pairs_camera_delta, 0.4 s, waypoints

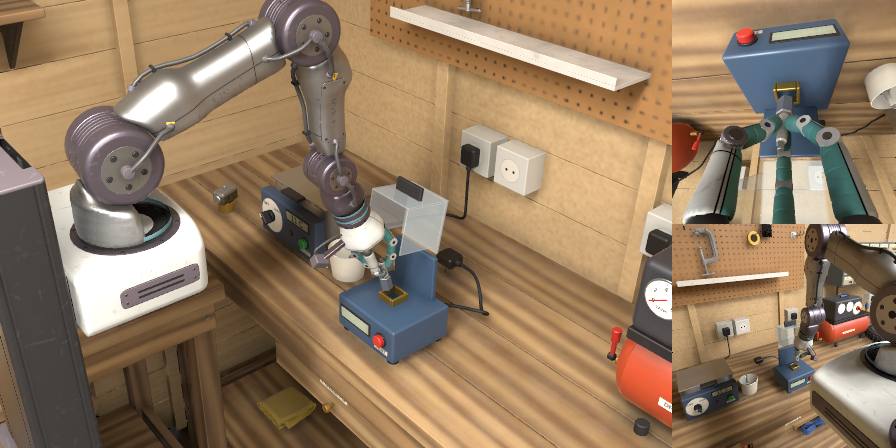R 76 72 1341, 37 67 64, -6 -67 74, 5, tips 0 -9 122, 7 4 123, -9 5 123. Camera 899, -1 -86 -51

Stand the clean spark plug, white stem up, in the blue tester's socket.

position x=+13 y=+1 z=+8 rotation rx=-0.2 ry=+0.1 rz=+0.5 grip=-5 thumb thumb_x=+0 thumb_y=+11 thumb_z=-6 index index_x=-16 index_y=-9 index_z=-11 middle middle_x=+16 middle_y=-10 middle_z=-11
